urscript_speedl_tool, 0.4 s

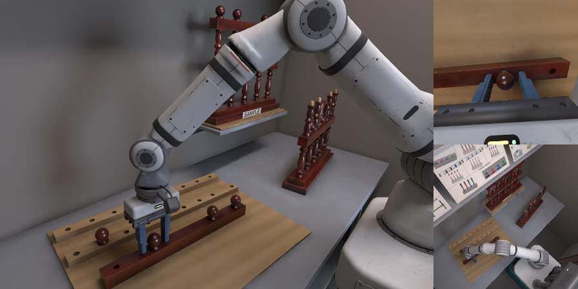R -120 436 503, 0 100 0, -74 0 -67, 47. Base. Camera 494, 2 36 93, 100 -6 0

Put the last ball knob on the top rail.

speedl(in_tool([-0.004, 0.003, -0.040, 0.00, 0.00, 0.00]), a=5)
rq_move(145)
set_base([0.000, 0.000, 0.000])
